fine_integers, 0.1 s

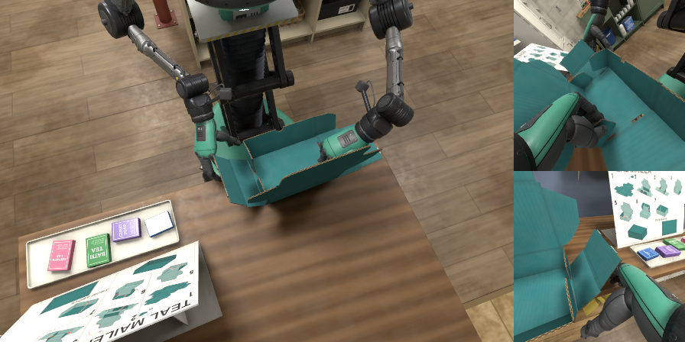R 363 -157 839, 31 47 -83, 81 -58 -2, 96, tips 15 -10 124, 21 99 126, 4 103 126, -13 104 122, -27 99 105. L 449 101 851, 6 -1 -100, 0 100 -1, 0, tips 17 -40 123, 21 -53 126, 4 -49 124, -11 -45 120, -26 -48 109. Base. Camera 700 -198 1598, -35 12 -93, 32 95 1
36339,-15714,83947,-24514,-12524,-7405,9588,1493,-965,12353,2071,9909,12624,400,10338,12550,-1282,10413,12171,-2728,9921,10498,44927,10110,85111,-77,30802,-161,0,1743,-3978,12285,2135,-5273,12596,395,-4926,12373,-1135,-4477,12001,-2641,-4840,10858,0,0,0

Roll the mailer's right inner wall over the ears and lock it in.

36393,-15718,83921,-24514,-12522,-7394,9600,1503,-929,12350,2086,10300,12531,406,10321,12543,-1276,10413,12174,-2781,10191,10356,44703,9895,84283,163,30922,-157,18,1545,-6784,10884,1849,-2674,11198,397,-4833,12368,-1114,-4392,11963,-2702,-4853,10863,0,-2,0
